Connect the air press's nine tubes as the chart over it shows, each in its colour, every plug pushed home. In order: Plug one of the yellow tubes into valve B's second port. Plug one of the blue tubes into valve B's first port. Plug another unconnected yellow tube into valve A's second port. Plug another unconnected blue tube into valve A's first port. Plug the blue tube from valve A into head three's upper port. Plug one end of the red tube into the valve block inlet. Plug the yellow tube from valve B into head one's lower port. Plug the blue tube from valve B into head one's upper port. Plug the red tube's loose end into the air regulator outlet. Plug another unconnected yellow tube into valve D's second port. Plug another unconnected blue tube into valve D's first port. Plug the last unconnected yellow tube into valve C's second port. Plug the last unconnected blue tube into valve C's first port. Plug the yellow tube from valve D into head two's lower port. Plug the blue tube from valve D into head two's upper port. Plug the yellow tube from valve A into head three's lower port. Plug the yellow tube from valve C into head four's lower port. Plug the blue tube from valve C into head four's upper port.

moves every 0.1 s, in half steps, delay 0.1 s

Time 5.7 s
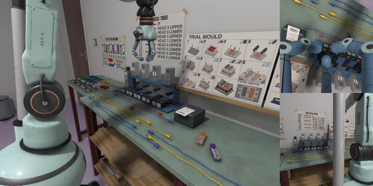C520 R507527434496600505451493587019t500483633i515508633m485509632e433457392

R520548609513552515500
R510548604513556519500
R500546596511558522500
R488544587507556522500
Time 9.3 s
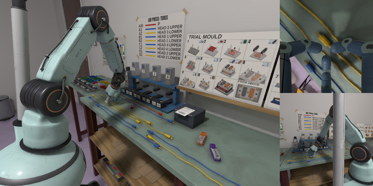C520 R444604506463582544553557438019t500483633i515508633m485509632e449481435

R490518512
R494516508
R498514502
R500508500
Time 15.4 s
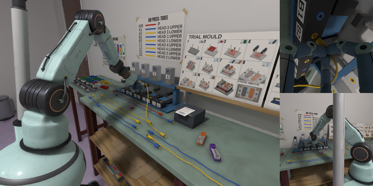C520 R501588518563573528565431532001t500493629i509503632m491503632e444483440

R500510500
R500512500
R500514500
R500514500
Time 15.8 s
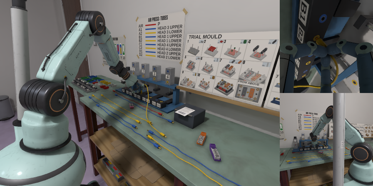C520 R501589518563572528565431532001t500493629i509504632m491503632e444484441

R500514498i486494490m514494490
R500518498
R500520500
R502522500t500504498
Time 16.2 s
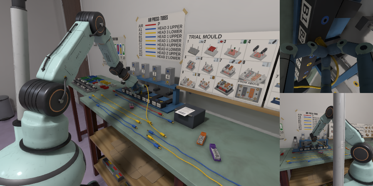C520 R501591518563572528565431532001t500494629i509504632m491504632e445485442

R502516500
R502516500
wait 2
R500508500
R500500498t500499500i492496494m508496494
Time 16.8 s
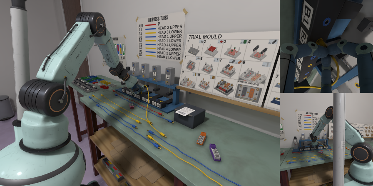C520 R501591518563572528565431532001t500494629i509505632m491505633e445485442

R500498498t500493502i500501498m500501498
R500496498t500489503i506504500m494504500
R500492500i506505500m493505500
R498488500t500494502i506504501m494504501
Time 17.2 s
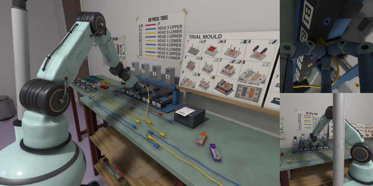C520 R501591517563573528565431533011t500486631i512506632m489506632e444484441

R484478493t500498501i502502501
R467464485500502500500
R457452480500512510500
R453448480499526520500
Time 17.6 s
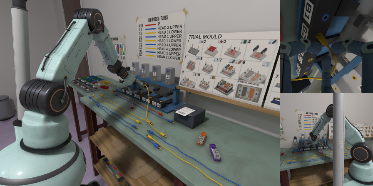C520 R496584515563573527566432531020t500482633i515509633m484509633e441479436

R453454488499536530500
R450464498500540538500
R448480512502544544500
R447500524502546546500
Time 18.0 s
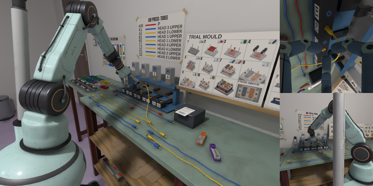C520 R485575513549586512586450510020t500482633i515509633m484509633e438476435

R451514532504544548500
R455520534508542550500
R461524532512542552500
R465526531514542551500
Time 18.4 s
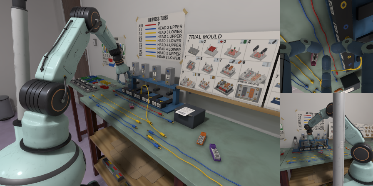C520 R473579519518598505596483478020t500482633i515509633m484509633e442483441

R465530531516542551500
R465534531520540549500
R465538531522540549500
R465544531524540549500
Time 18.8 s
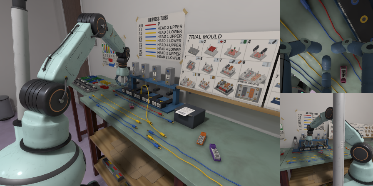C520 R464585526485597518584522450020t500482633i515509633m484509633e447488443

R465556535526538545500
R469562535526534539500
R477558529519524527500
R487550521511514514500
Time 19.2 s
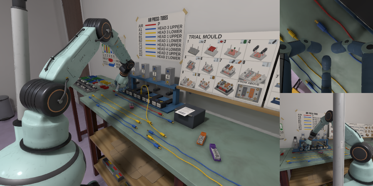C520 R456596534464584540557554438020t500482633i515509633m484509633e452494446

R492532510
hold
hold
hold
